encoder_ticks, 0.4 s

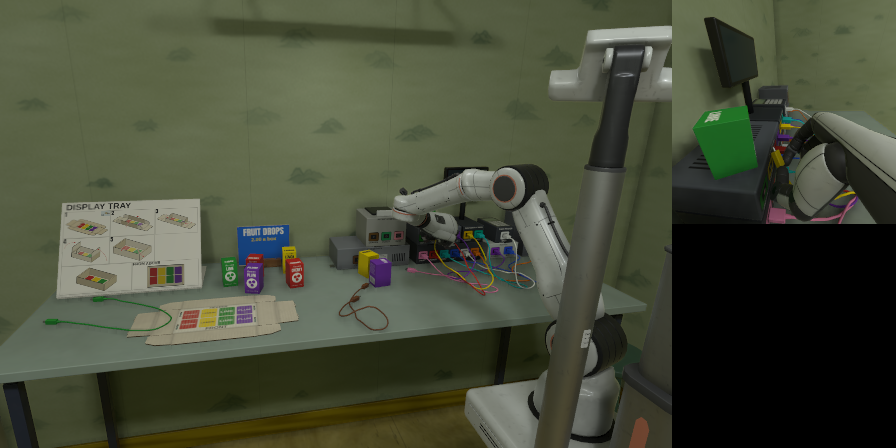R joints -18 29 86 -87 84 130, 771 -8 919, 59 -23 -77, -18 -97 15, 0, tips 27 53 153, 26 78 156, 9 64 89, -14 61 79, -31 59 72. Torso joints 344. Base. Camera -563 670 1391, 94 -21 -27, -21 -98 1
1848,2375,3026,1058,3005,3530,0,27,53,153,26,78,156,9,64,89,-14,61,79,-31,59,72,344,0,0,2048

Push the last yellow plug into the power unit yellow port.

1848,2377,3035,1033,2989,3520,0,28,77,140,31,54,140,9,64,89,-15,62,79,-31,59,72,344,0,0,2048
